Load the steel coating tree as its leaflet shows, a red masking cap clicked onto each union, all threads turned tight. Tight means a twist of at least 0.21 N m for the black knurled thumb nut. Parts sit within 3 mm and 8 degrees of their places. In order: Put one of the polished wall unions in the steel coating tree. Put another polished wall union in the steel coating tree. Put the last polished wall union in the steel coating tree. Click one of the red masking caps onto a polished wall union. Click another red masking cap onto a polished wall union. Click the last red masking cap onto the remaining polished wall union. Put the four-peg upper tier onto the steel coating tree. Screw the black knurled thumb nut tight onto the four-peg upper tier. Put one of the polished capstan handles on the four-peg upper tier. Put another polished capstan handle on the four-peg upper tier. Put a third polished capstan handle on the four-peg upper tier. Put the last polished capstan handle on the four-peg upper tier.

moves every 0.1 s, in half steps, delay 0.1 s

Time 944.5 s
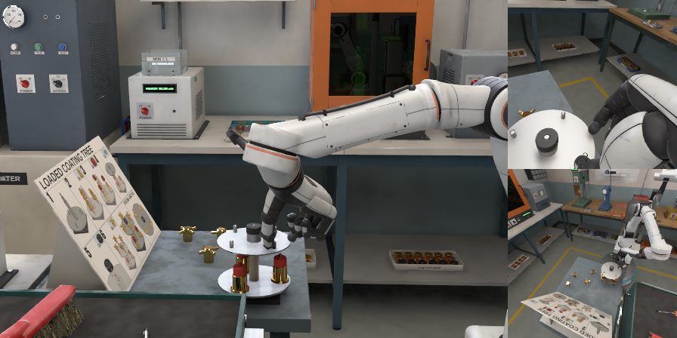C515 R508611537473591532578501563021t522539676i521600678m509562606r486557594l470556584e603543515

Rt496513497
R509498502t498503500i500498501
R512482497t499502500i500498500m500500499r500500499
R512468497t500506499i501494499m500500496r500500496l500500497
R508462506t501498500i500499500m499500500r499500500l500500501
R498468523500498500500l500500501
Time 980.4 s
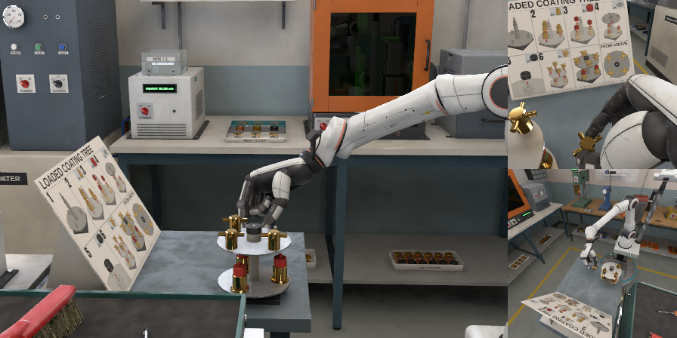C515 R496620580468579447414500551006t521546676i523586678m509562594r486558584l470557576e619539541

R530412444502526499500
R533424439502526499500m500501497r499501497l500501498
R535444437500524500500m500502498r499502498l500501499
R533464437499518498500
R529482440499514498500
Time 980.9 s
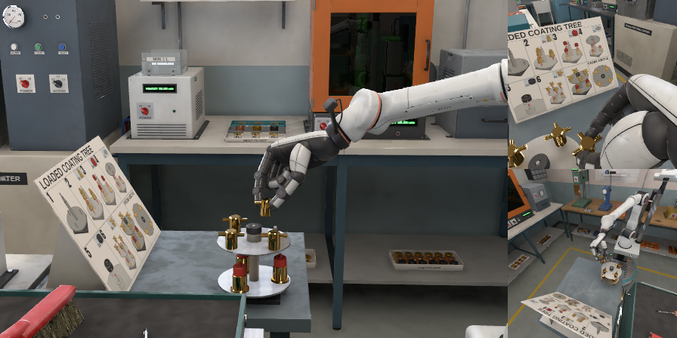C515 R503600565455578457430499571007t521546676i523586678m509564589r486559580l469559573e643535521

R523500454499508498500
R514514474
R506518490499500498500
hold
hold
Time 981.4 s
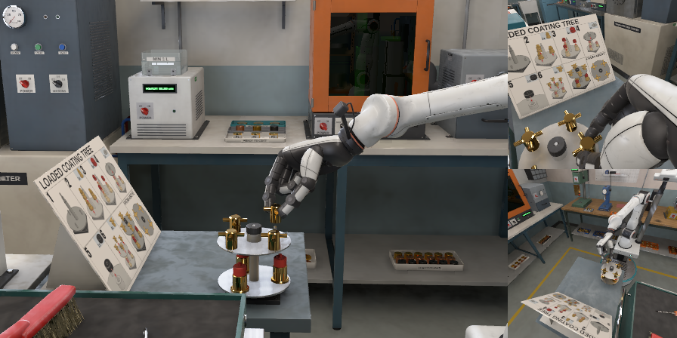C515 R507602557453579460435500576007t521546676i523586678m509564589r486560580l469559572e654536516

hold
R502508499500508500500
R503516497500516500500
R503518495500512500500
R499516498
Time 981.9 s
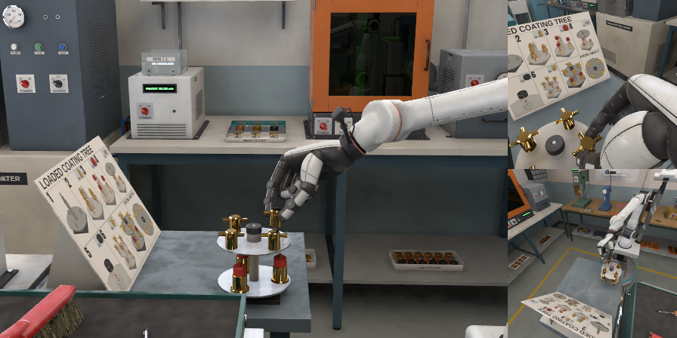C515 R508604557451578463440500580007t521546676i523586678m509564589r486560580l469559572e655536516

R500520500
R500518500
R502510501
hold
hold
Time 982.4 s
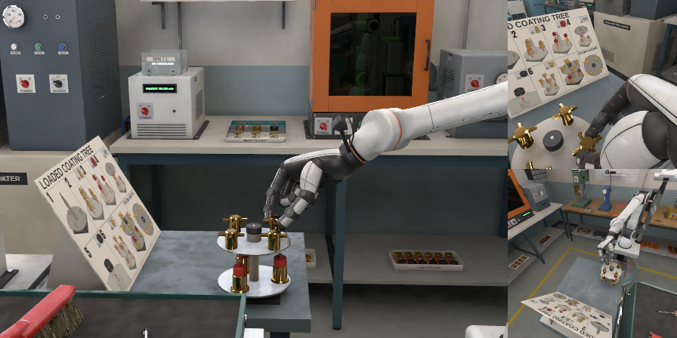C515 R507608557450579463440500580007t522547676i523586678m509564589r486560580l469559572e654536517

hold
R500500500t501509498i501491498
Rt499500500i500499500
R500498500t500499500i500501500
Rt500499500i500501500
R500496500t500498500i500502500
R502494499t501498500i500502500
R505492503t500491500i499509500m500497504r500500504l501498503
R510488508t500487500i499514500m500499505r500498505l501496505
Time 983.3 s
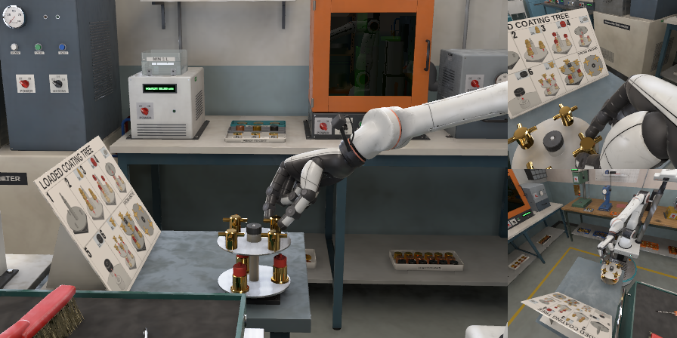C515 R508607557450579463440500580013t522543677i523590678m509564589r486560580l469559572e654536517

R516474512t500483500i499517500m499499511r501496506l500499506
R521460515t500485500i499515500m499499510r500498508l500499504
R526442518m500500508
R526428520m500500505r500501505l500500502
R521424517r500500503l501500502
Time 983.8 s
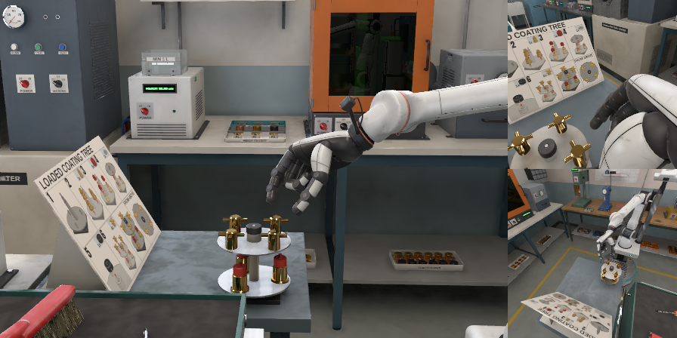C515 R513597560450578463440500580043t521522677i521611678m509562603r486557591l469556579e658537514

R516432512r500500503l501500502
R510446508l501500502
R507460504l500500503
R503480503
R501494502500500500500l500499502
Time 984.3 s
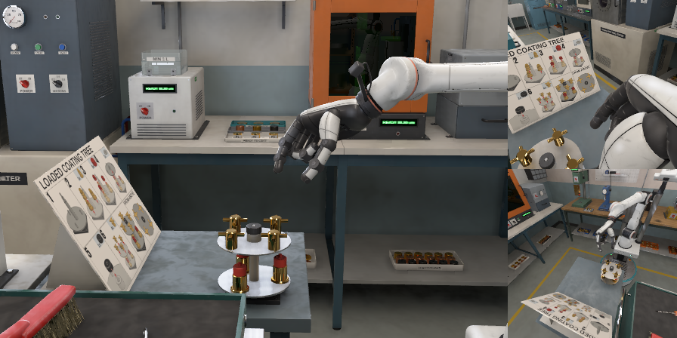C515 R516582563450579463440500580044t522521677i521612678m509562605r486557594l470556583e660538511

hold
R500500500
hold
hold
hold
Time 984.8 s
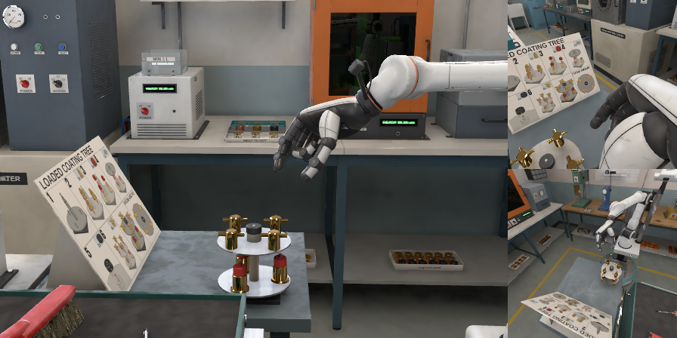C515 R516582563450579463440500580044t522521677i521612678m509562605r486557594l469555585e660538511

R500500500
hold
hold
hold
hold
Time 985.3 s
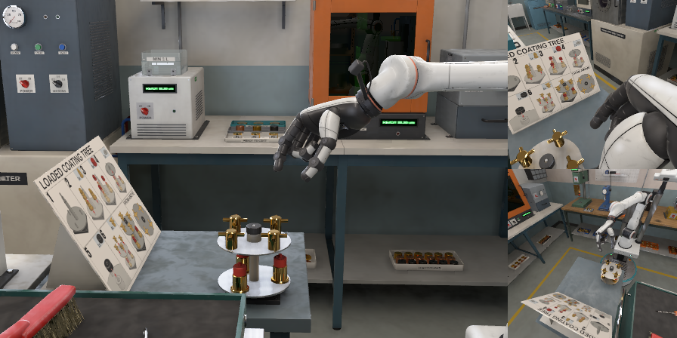C515 R516582563450579463440500580044t522521677i521612678m509562605r486557594l469555585e660538511

done
